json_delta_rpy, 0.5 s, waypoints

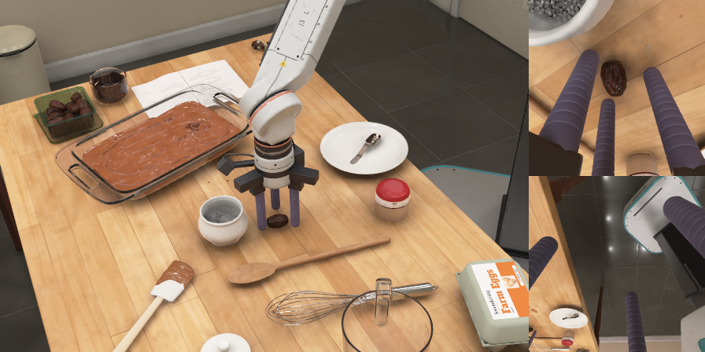R 434 41 252, 0 0 -100, 0 -100 0, 116. L 348 824 18, 0 0 -100, 44 -90 0, 53. Camera -8 1716 892, 30 -72 -63, -94 -35 -5

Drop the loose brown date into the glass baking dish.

{"right": {"position": {"x": -0.2, "y": -0.3, "z": 0.0}, "rotation": {"roll": 0.1, "pitch": -0.1, "yaw": 0.0}}, "left": {"position": {"x": 0.6, "y": -0.1, "z": -3.7}, "rotation": {"roll": 0.2, "pitch": -0.2, "yaw": 0.0}, "grip": 0.24}}
